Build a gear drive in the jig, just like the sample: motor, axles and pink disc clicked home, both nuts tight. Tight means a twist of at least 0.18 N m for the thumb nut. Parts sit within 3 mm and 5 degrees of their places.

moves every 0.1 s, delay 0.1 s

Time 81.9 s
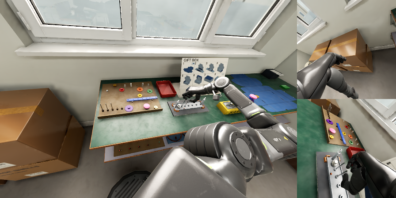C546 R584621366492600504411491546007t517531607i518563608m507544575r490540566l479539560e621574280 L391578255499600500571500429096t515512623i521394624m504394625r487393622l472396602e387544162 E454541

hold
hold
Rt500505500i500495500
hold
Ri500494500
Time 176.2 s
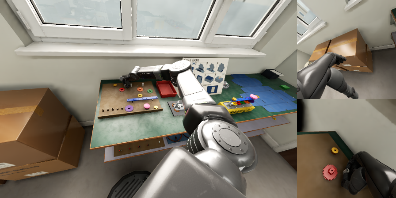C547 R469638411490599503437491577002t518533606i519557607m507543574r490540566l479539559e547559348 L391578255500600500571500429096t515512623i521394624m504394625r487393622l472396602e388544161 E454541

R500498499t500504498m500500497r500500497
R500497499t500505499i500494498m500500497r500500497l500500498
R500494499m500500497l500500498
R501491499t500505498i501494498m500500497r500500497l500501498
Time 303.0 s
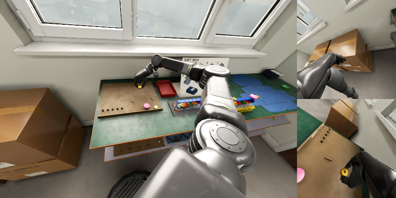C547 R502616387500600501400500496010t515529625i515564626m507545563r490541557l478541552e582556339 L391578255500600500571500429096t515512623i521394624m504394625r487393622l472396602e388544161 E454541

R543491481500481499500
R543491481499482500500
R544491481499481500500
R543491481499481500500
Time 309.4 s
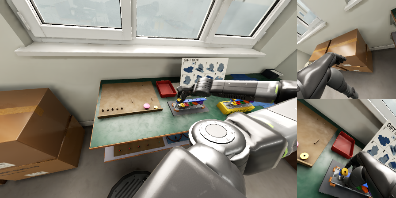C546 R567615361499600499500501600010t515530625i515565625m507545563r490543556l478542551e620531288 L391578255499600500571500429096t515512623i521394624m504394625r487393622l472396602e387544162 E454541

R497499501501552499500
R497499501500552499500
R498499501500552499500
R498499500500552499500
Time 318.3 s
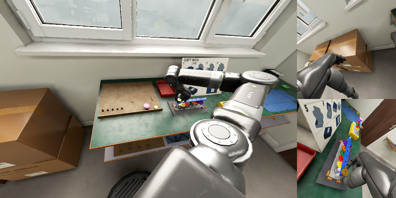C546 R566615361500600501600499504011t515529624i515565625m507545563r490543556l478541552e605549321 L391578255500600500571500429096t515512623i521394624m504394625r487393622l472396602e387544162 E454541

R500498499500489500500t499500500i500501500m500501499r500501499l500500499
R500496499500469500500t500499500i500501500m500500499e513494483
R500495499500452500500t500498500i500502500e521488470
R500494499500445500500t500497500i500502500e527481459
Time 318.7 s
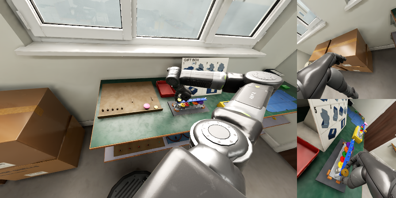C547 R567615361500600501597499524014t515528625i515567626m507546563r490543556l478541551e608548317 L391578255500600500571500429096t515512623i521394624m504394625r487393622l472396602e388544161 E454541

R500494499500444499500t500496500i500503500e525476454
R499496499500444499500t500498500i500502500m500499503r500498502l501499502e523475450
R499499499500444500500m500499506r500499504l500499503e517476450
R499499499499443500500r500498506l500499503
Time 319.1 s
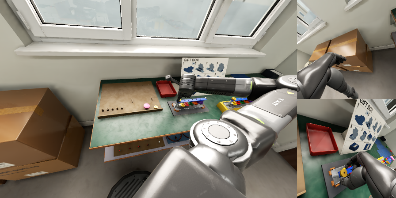C546 R566614361501600500558499581018t515524625i515569626m507545563r490543556l478541551e617540300 L391578255499600500571500429096t515512623i521394624m504394625r487393622l472396602e387544162 E454541

R500499499500448500500m499500506r500499504l501499505
R500498499501463501500i500499500m499500505r500500502l501499504
R500499500500473501500m500499504r500500502l501499504
R499499500500478501500m500500502r500500502l500500502e491477502
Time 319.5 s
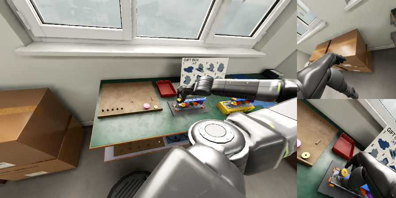C546 R566614361502600500486500599018t515524625i515570626m506544570r490541562l478539556e619529287 L391578255500600500571500429096t515512623i521394624m504394625r487393622l472396602e387544162 E454541

R500499500500479501500m500500502r500500502l500500502e486472508
R500499500500480501500r500500502e481468514
R500499501500482500500e486480511
R500499502501485499500r500499501
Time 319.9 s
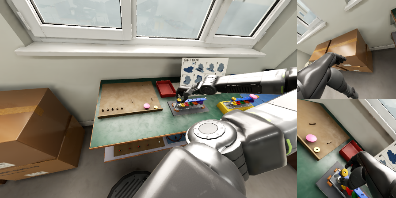C546 R566614360500600500452500587017t515524625i515569626m506543574r490541565l478539559e613517290 L391578255499600500571500429096t515512623i521394624m504394625r487393622l472396602e387544162 E454541

R500499501500486500500r500499501e515524490
R499499499500486501500
R499499498500486500500
R499499499500486499500
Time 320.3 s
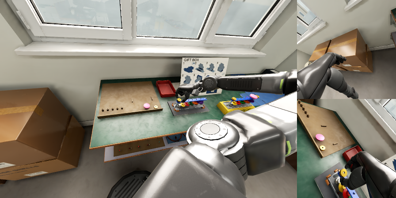C547 R566613361500600501435500576017t515524625i515569626m506543574r490540566l478539560e617523288 L391577255499600500571500429096t515512623i521394624m504394625r487393622l472396602e387544162 E454541

R499499500499486500500
R499500500499486500500
R499500500500475499500
R499499500500460499500
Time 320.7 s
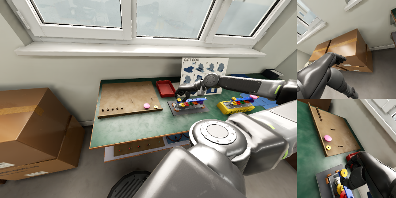C547 R566613361500600500421500561017t515524625i515569626m506543574r490540566l478539560e621533286 L391578255500600500571500429096t515512623i521394624m504394625r487393622l472396602e387544162 E454541

R499499500500450500500
R499499500499445500500
R499501500499444499500
R499502500499445499500
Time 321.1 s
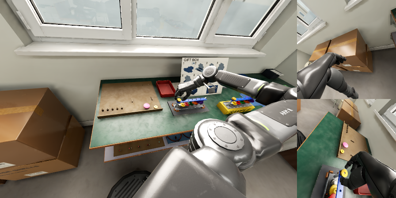C547 R566613360500600501400500498017t515524625i515569626m506543574r490540566l478539560e619546296 L391577255499600500571500429096t515512623i521394624m504394625r487393622l472396602e387544162 E454541

R499503500499444499500
R500504500500444499500
R500504500500458499500
R500502499499480499500
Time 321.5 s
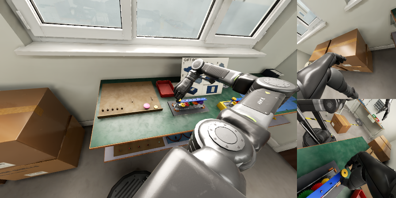C547 R566615360500600501432500427017t515524625i515569626m506543574r490540566l478539560e611550313 L391578255499600500571500429096t515512623i521394624m504394625r487393622l472396602e387544162 E454541

hold
R500499499
hold
hold
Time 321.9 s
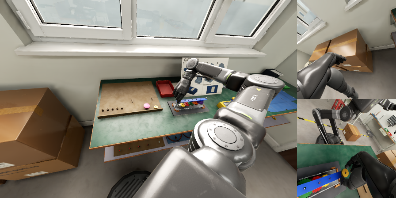C547 R566615360500600500446500416017t515524625i515569626m506543574r490540566l478539560e608550317 L391578255499600500571500429096t515512623i521394624m504394625r487393622l472396602e387544162 E454541

hold
hold
Rt500502500i500497500e502506498
R500498499500502499500i500497499
R500498499500503499500t500507499i500493499m500500499r500500499l500500499
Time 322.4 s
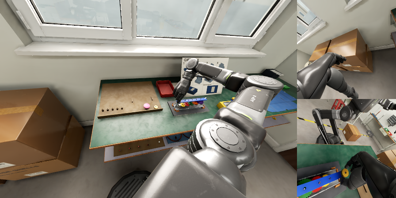C547 R566615360500600500446500416016t515525625i515568626m506543574r490540566l478539560e608551317 L391578255500600500571500429096t515512623i521394624m504394625r487393622l472396602e387544162 E454541

R500499499500507500500t500502500i500497500m500500501r500501500l501500500
R499499499501524500500t500502500i500499500m500500501r500501500
R499499499501544500500t500506498i500495498m500500499r500500499l500500499
R500499499501553500500t501511497i501491497m500500497r500500497l500500497
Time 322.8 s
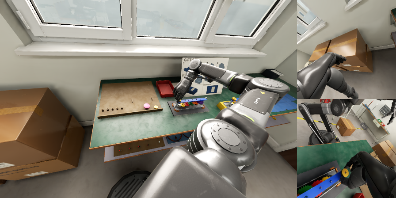C547 R566615360501600500427501432013t515527625i515565625m506543575r490541566l479539560e611552314 L391578255500600500571500429096t515512623i521394624m504394625r487393622l472396602e387544161 E454541

R500498499501556501500t501511497i501491497l501500497e524495455
R500498499501556501500t502511498i501490498m500500497r500500497l501501497
R500498499501556501500m500500497r500500497l501501497e518493454
R500498500501553500500t503510498m500500497
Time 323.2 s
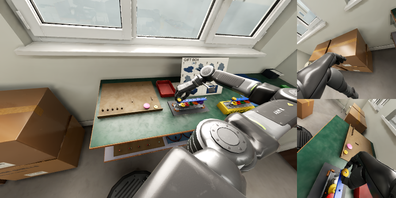C547 R566615360501600500400501505010t514529624i515564625m506544571r490540562l479540556e619549297 L391577255500600500571500429096t515512623i521394624m504394625r487393622l472396602e387544162 E454541

R500499500501550500500i502490497m500500497r500500497l500500498
R499499500501542500500
R499498500501531500500t501509497i501491497m500500497r500501497l500500498e497470491
R499499500501524500500
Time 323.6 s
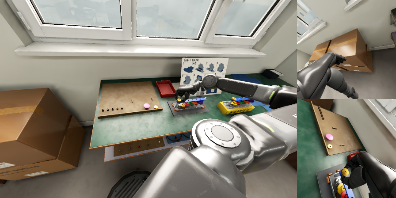C546 R566616361501600500424501565010t515529624i516564625m506544568r490540559l479540554e622539286 L391578255499600500571500429096t515512623i521394624m504394625r487393622l472396602e387544162 E454541

R500499500501522500500t502510497i501490497m500500497r500501498l500501498
R499498499501522500500
R499499499500523500500m500501498r499501499
R499499499500526501500
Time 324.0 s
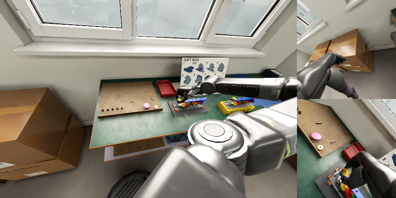C547 R567615360502600500448501586010t515529624i515564625m506544564r490541557l479541551e619527286 L391577255499600500571500429096t515512623i521394624m504394625r487393622l472396602e387544162 E454541

R499499500501528500500
R499499500501528500500m500501499r500501499l500501499
R499499500500534500500
R499499500500546500500
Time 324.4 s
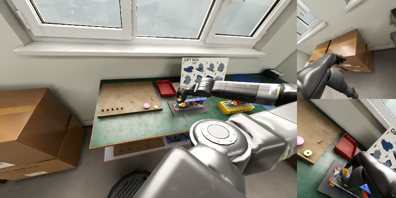C547 R566615360501600500486500599011t515529624i515564625m506545563r490542556l478541551e621533285 L391577255499600500571500429096t515512623i521394624m504394625r487393622l472396602e387544162 E454541

R499499501500553500500
R499499501501556500500e485524548
R500499500500556499500
R500498499500557499500
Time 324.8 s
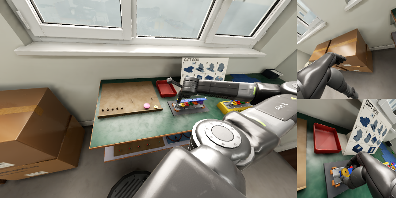C547 R566615361500600501558499582011t515529624i515564625m506545563r490543556l478542551e618543298 L391577255499600500571500429096t515512623i521394624m504394625r487393622l472396602e387544162 E454541

R499499499499556499500
R499499499499557499500
R499499499499545499500
R499498499499523499500
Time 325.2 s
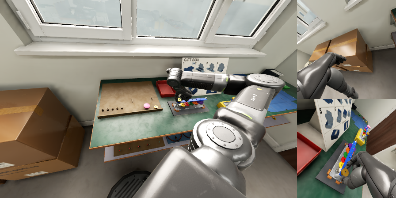C547 R567615361501600501599499516011t515529624i515564625m506545563r490543556l478542551e608550317 L391578255500600500571500429096t515512623i521394624m504394625r487393622l472396602e388544162 E454541

R500498499
hold
hold
R500499499500498500500t501505499i501495499
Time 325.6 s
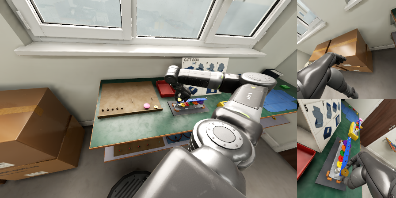C547 R567615361501600500600499504011t515529624i515564625m506545563r490543556l478542551e605551320 L391577255500600500571500429096t515512623i521394624m504394625r487393622l472396602e387544162 E454541

R499498499500493500500t500499500i500499500
R500497499500475500500i500501500
R500495500500456500500t500498500i500501500e521493473
R500493499499445500500i500502500e528490460
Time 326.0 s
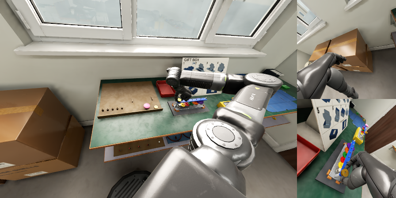C547 R567615361501600500596499528014t515527624i515566625m506545563r490543556l478542551e607550318 L391578255500600500571500429096t515512623i521394624m504394625r487393622l472396602e388544161 E454541

R499494498499444500500t500499500
R500496498500443500500
R499498499500443501500i500501500m500499503r500499502l500499501
R499499499500445500500t500499500i500501500m500499506r500497503l501498505e516482450
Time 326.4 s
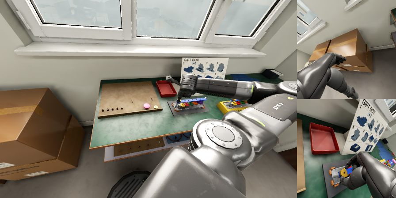C546 R567613361501600500545500589016t515526624i515567625m506545563r490543556l478542551e618544300 L391578255500600500571500429096t515512623i521394624m504394625r487393622l472396602e387544162 E454541

R499499499500447500500i500501500r500498506l500499504
R500499500500457501500t500499500i500501500m500501504r500499504l501498504
R500498501500468501500m500501504l500499504
R499499501500473501500m500500502r500500502l501499504e496479497
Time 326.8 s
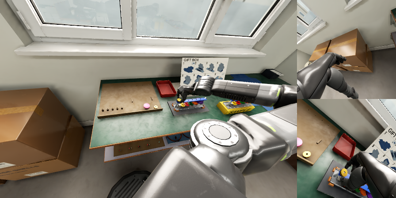C546 R566614361502600500478501598017t515525624i515569625m507545569r490540561l478539555e621535285 L391578255499600500571500429096t515512623i521394624m504394625r487393622l472396602e387544162 E454541

R499499500500475501500m500500502r500500502e491473504
R500499500500476501500m500500502r500500502
R501499501500477500500r500500502l500500501
R500498502501479500500r500500502
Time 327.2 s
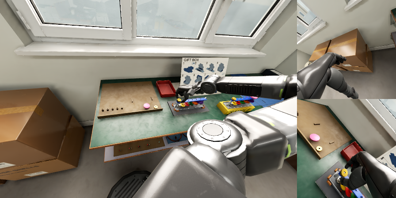C546 R566613360501600500448501586017t515525624i515569625m507545571r490540563l479539559e618525286 L391578255499600500571500429096t515512623i521394624m504394625r487393622l472396602e387544162 E454541

R499499500500479500500m500499501r500500502
R499500499499478500500
R499500499499475500500m500499501
R499499500500465500500
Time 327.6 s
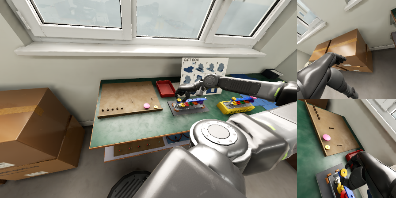C546 R566613361501600500422501562017t515525624i515569625m507544573r490540566l478539559e621534285 L391577255500600500571500429096t515512623i521394624m504394625r487393622l472396602e387544162 E454541

R499499500500455500500
R499499500499447500500
R499499500499444499500
R499501500500443499500
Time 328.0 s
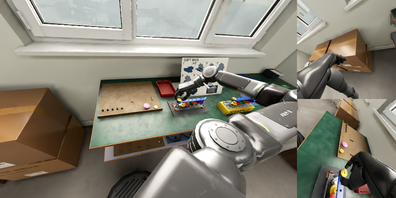C547 R566613361501600500400501501017t515525624i515569625m507544574r490540566l479539559e621547293 L391577255499600500571500429096t515512623i521394624m504394625r487393622l472396602e387544162 E454541

R499503500500443499500
R500504500499443499500
R500504499499445499500
R500503499499464499500
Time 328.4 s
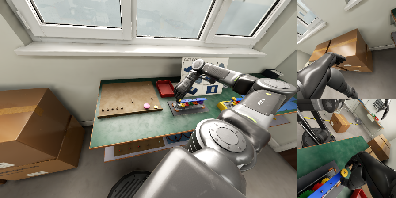C547 R566614360500600501431500428017t515525624i515569625m507544574r490540566l479539559e612550311 L391578255499600500571500429096t515512623i521394624m504394625r487393622l472396602e387544162 E454541

R500501499499485498500
R501500499500497498500
hold
Rt500501500i500498500
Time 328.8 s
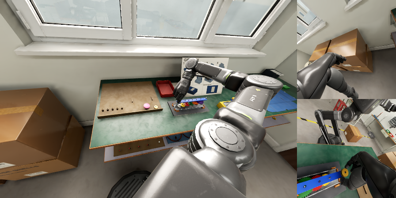C547 R567615360500600500449500414017t515525624i515569625m507544574r490540566l479539559e608551317 L391578255499600500571500429096t515512623i521394624m504394625r487393622l472396602e387544162 E454541

R499500499500501500500t500504500i500496500
R500500499500502500500i500496500
R500499499500503500500t500501500i500498500
R500499499500505500500t500503499i500497499
R500499499500521500500t501507498i501492498m500500497r500500497l501501498
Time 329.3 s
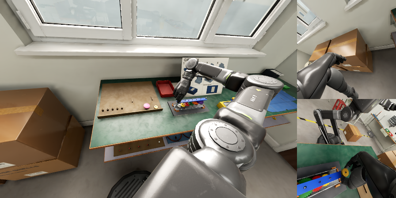C547 R567615360500600500447500415013t515527624i515566625m507544574r490540566l479539559e608551317 L391578255500600500571500429096t515512623i521394624m504394625r487393622l472396602e387544162 E454541

R500499499501539500500t501510497i501490497
R500499499501550500500m500500497r500500497l501500497e523495464
R500499499501552500500t502510498i501490497m500500497r500500497l500500498
R499498499501551501500m500500497l500500498
